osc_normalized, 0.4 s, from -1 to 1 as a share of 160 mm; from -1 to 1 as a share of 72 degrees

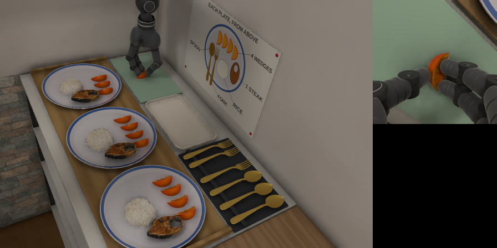R 904 -211 34, 1 0 -100, -18 98 0, 11, tips 0 -18 177, 15 16 178, -15 15 178. Base. Camera -2 -874 771, 67 34 -66, 54 -84 12

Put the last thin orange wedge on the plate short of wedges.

[-0.327, -0.190, -0.003, -0.003, 0.003, 0.446, 1.00, 0.000, 0.000, 0.000, 0.000, 0.000, 0.000, 0.000, 0.000, 0.000, 0.000, 0.000, 0.000]
